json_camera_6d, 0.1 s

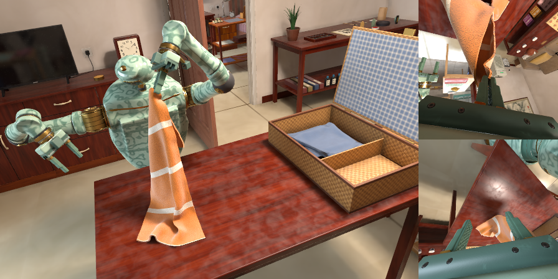R -530 87 1129, 55 72 42, 37 -66 65, 70. L -172 -162 958, -28 95 -13, 54 4 -84, 4. Base. Camera 1596, -10 -85 -51
{"right": {"position": [-0.530, 0.087, 1.129], "rotation": [-0.751, 0.203, 0.628, 0.369, -0.660, 0.655], "gripper": 0.070}, "left": {"position": [-0.172, -0.162, 0.958], "rotation": [0.793, 0.308, 0.525, 0.541, 0.041, -0.840], "gripper": 0.004}, "base": [0.000, 0.000, 0.000]}

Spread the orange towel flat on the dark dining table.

{"right": {"position": [-0.530, 0.087, 1.129], "rotation": [-0.751, 0.203, 0.628, 0.369, -0.660, 0.655], "gripper": 0.070}, "left": {"position": [-0.172, -0.162, 0.958], "rotation": [0.793, 0.309, 0.525, 0.542, 0.038, -0.840], "gripper": 0.001}, "base": [0.000, 0.000, 0.000]}
